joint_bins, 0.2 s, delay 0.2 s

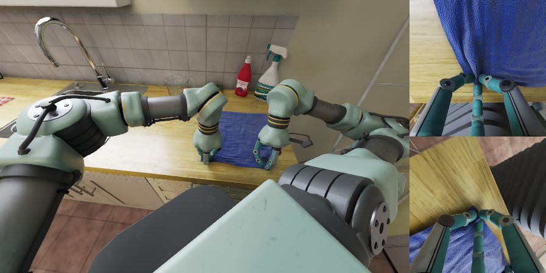R joints -40 76 47 139 -119 134 95, 176 -374 17, -29 23 -93, 19 96 18, 7, tips 0 -11 146, 11 6 148, -9 7 147. L joints 97 -21 -94 86 -114 102 -27, 317 -214 17, -2 2 -100, -19 -98 -1, 8, tips 0 10 147, 11 -7 147, -10 -6 147. Torso joints 328. Camera 89 -47 451, 55 -37 -74, -56 -83 0

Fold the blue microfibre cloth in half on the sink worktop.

128 128 128 128 128 128 128 0 128 124 128 127 127 128 126 129 128 128 128 128 128 128 128 128 0 128 124 127 128 128 127 127 128 127 128
